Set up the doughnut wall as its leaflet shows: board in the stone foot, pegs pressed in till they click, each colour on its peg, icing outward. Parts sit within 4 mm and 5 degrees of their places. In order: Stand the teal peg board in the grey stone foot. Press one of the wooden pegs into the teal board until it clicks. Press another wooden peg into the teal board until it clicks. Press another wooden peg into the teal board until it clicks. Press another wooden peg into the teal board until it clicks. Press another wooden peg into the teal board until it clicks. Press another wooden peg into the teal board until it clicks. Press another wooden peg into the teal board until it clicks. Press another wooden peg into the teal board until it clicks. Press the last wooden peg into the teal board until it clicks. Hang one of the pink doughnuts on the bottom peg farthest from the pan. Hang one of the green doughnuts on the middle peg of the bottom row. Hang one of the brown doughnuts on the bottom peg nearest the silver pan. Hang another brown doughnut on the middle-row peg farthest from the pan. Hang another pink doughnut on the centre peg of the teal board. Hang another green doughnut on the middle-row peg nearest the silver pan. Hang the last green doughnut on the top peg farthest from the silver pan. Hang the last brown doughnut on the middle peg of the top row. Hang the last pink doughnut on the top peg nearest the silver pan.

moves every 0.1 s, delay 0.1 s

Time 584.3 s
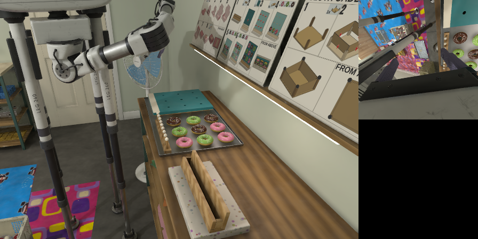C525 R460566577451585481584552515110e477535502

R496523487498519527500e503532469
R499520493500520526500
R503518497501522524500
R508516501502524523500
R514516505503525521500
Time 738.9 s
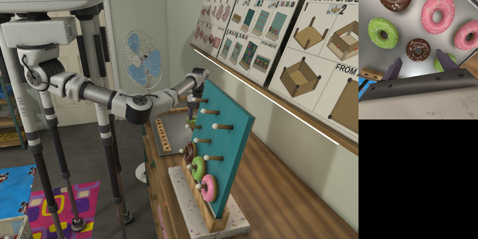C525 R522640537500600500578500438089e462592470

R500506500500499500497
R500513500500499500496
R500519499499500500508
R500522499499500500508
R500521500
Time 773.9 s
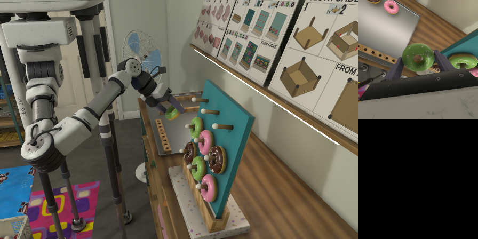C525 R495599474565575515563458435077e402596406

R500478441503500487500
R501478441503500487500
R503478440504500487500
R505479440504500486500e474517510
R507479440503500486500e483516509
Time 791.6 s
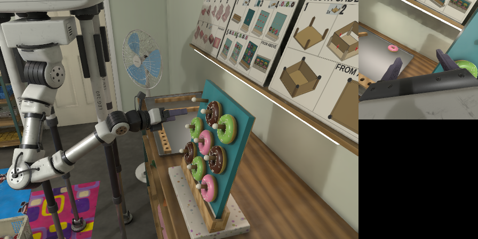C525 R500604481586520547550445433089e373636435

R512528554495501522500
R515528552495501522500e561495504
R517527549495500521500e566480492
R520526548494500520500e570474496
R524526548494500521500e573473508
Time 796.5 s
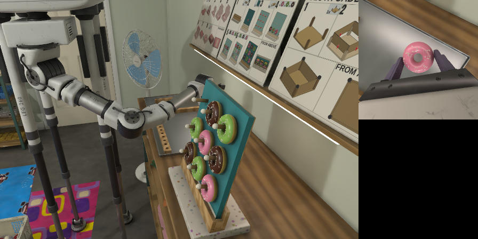C525 R540632533534588534578493438077e452604457

R473465456505500483500e460526451
R472468454505499482500e454527455
R472469453505499482500e449527462
R472469453505500481500
R472470452505500481500
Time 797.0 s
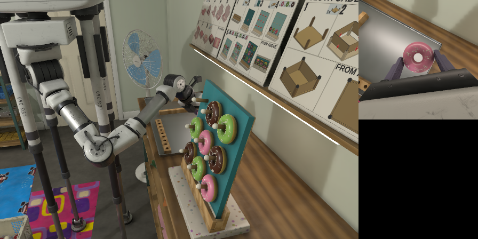C525 R526616511558571540574474438077e433615438

R472471452505499482500
R473470451505499482500
R473470450505499482500
R473470449505500481500e444524506
R474470449505500481500e449522512
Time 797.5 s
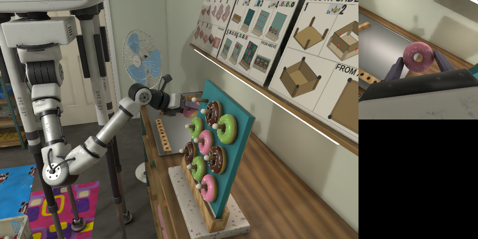C525 R508598481580540545560454435077e394632431

R475469449505499481500e456517513
R477468447505499481500e464513513
R480468446505500481500e474509512
R488468448505500482500e486504505
R498468452505500483500
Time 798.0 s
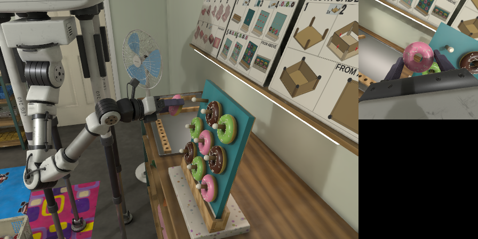C525 R496583457587510547544442432077e379638437

R514473466504500486500
R525481482503500489500
R524490494
R516497500501500498500
R507500501
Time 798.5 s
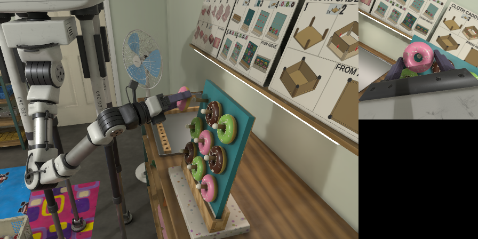C525 R504572444587491548533438429077e384634432

R502500500
hold
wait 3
R500500501
hold
hold
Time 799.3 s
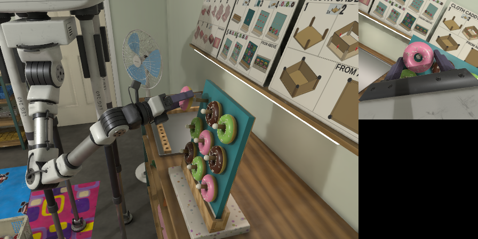C525 R505572444587490548532438429077e384634432

hold
R502501501
R505502502
R511504503499500499500
R517505504
R522505505
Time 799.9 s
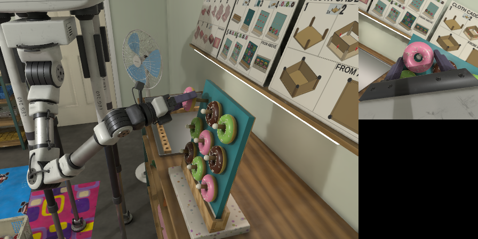C525 R508574445587490548532437429077e385634432

R523505507
R520506506
R515506504
R510504502
R505503501
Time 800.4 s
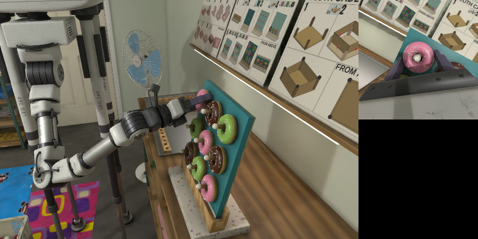C525 R519576448587490548532437429078e392632430

hold
hold
R501500500
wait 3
R501501500500500500511
hold
hold
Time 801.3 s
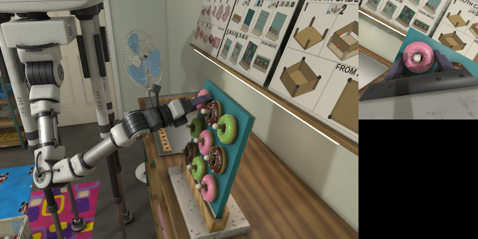C525 R519576448587490548532437429077e392632430

hold
hold
hold
R498499500
R494497499
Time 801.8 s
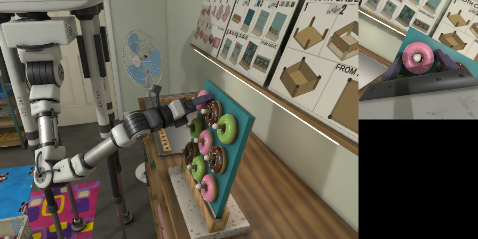C525 R519577448587490548532437429088e392632430

R489496498
R487495498
R489496498500500501460
R494498499500500501460
R498500500500500500460
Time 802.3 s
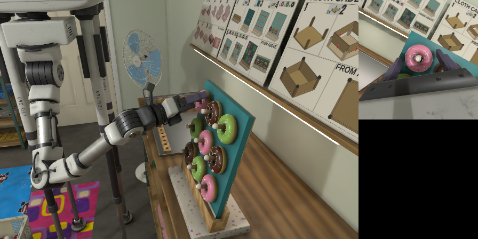C525 R514575447587491548532437429088e389632430

R500500500
R500500500500500500460
R500500500500500500460
R501500500500500500460
R501500500500500500460
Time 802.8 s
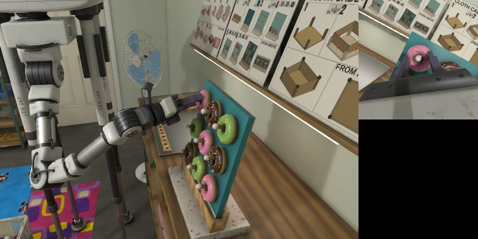C525 R514575447587490548532437429041e389632431

hold
hold
R499500500
R496499499
R493498498
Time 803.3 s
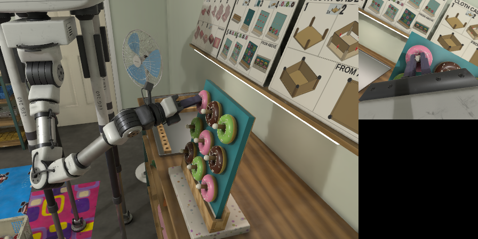C525 R514574447587490548532437429013e389632430

R491498498
R492498498
hold
hold
hold
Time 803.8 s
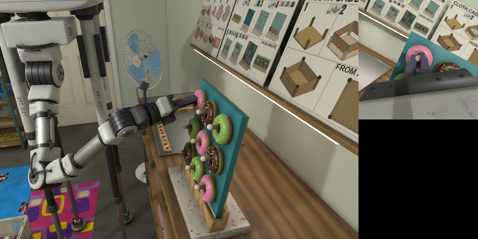C525 R510574446587490548532437429013e387633431

R502500501
R505501501
R505501501
R504501501
R503501501
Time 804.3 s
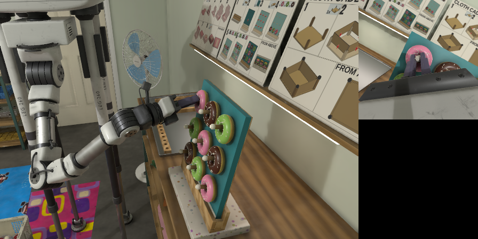C525 R512574447587491548532437429013e388633431

R502500501500500500527
R501500500
hold
R500500500
hold
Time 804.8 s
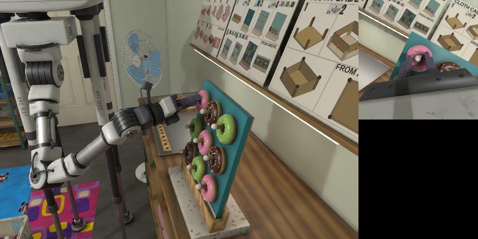C525 R513574447587491548532437429039e389632430

hold
R499500500
R495501497
R490501494
R483502490
R476503486
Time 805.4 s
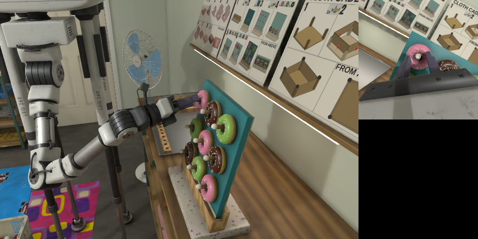C525 R510575445587490548532437429040e387633431

R471503483
R469503482
R471503482
R474503484
R480502488
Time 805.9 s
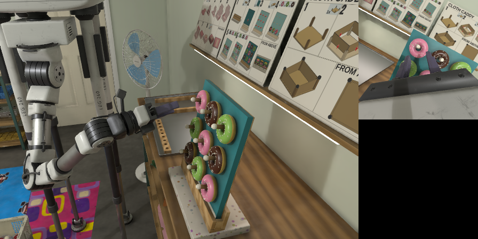C525 R494577436587490548532437429040e378638436

R487501492
R494500497500500500500
R498500499
hold
hold
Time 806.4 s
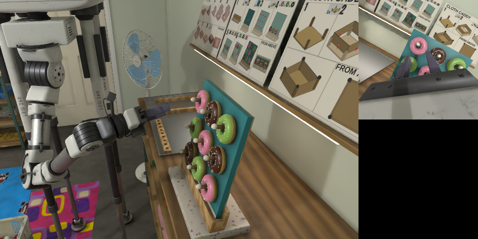C525 R489577434587490548532437429040e375639439

hold
hold
hold
hold
hold
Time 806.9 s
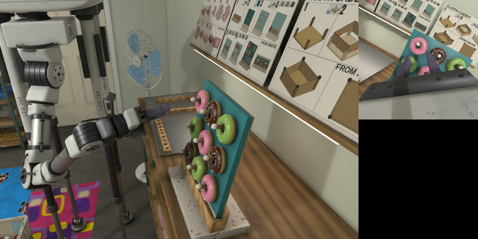C525 R489577434587490548532437429040e375639439

done
